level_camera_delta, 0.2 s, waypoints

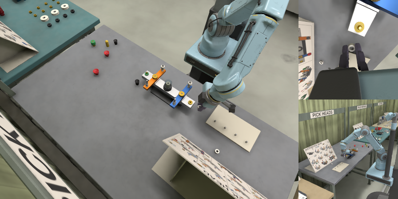R 224 695 366, -24 97 4, 14 0 99, 15. Base. Camera 775, 1 86 50, 100 -1 0

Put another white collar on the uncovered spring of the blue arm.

R470469504501485500485 B500500500
